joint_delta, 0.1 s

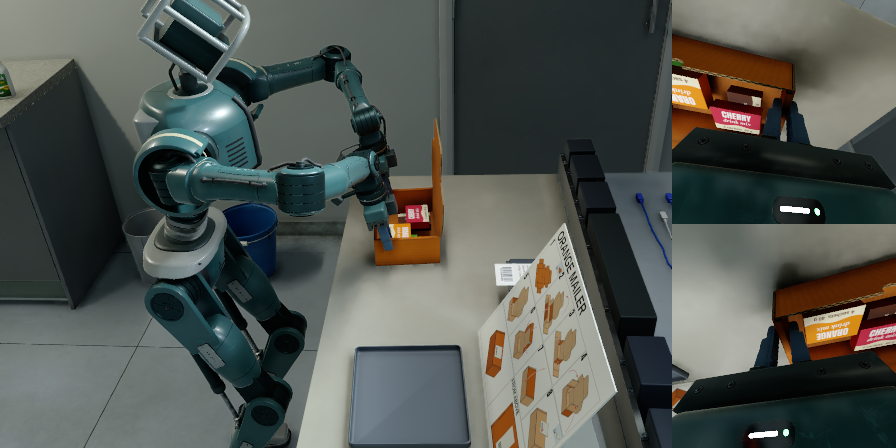R joints 99 26 -111 106 -100 68 -101, 457 -73 65, 22 2 -98, -6 100 0, 16. L joints 88 43 -99 115 72 -78 79, 442 151 65, 21 1 -98, -7 100 0, 9. Torso joints 412. Base. Camera 596 -1465 1001, -15 83 -53, 99 13 -9

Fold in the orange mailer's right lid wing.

R513504510504516511493500 L497500499498498503496497 B500500500
